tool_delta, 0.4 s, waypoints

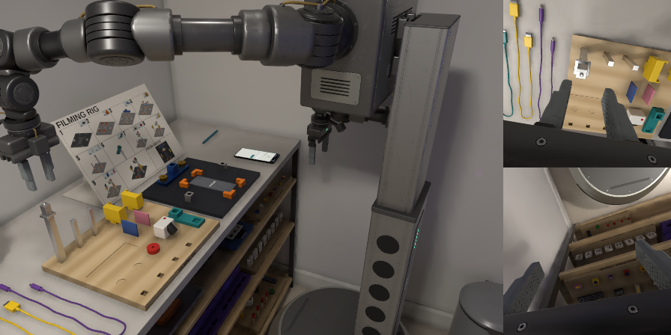R 234 677 1334, 0 100 0, -51 0 -86, 110. L -486 454 791, 0 100 0, 47 0 88, 37. Base. Camera 703, -1 48 88, 100 2 0

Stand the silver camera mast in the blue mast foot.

R500500500 L499491553501500493500 B500500500
